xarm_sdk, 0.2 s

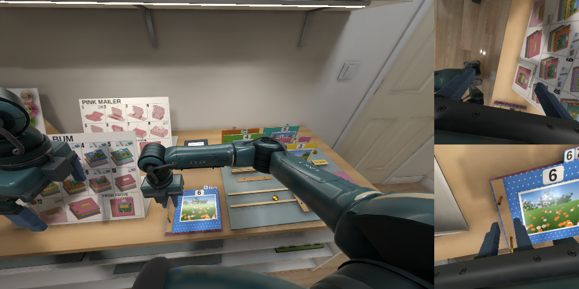R 418 28 56, 0 -1 -100, -26 -96 1, 26. L 401 233 222, 5 16 -99, 96 -27 0, 108. Base. Camera 111 -30 511, 75 -27 -61, -34 -94 0
right.set_servo_cartesian([418.3, 28.0, 55.5, 179.7, -0.3, -15.2])
right.set_gripper_position(200)
left.set_servo_cartesian([401.4, 233.1, 222.2, 179.9, -9.5, 74.6])
left.set_gripper_position(835)
base.move(0.0, 0.0, 0.0)

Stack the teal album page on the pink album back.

right.set_servo_cartesian([418.7, 29.0, 93.5, 179.6, -0.2, -15.2])
left.set_servo_cartesian([401.3, 233.2, 222.5, 179.8, -9.5, 74.6])
base.move(0.1, 0.2, 0.0)
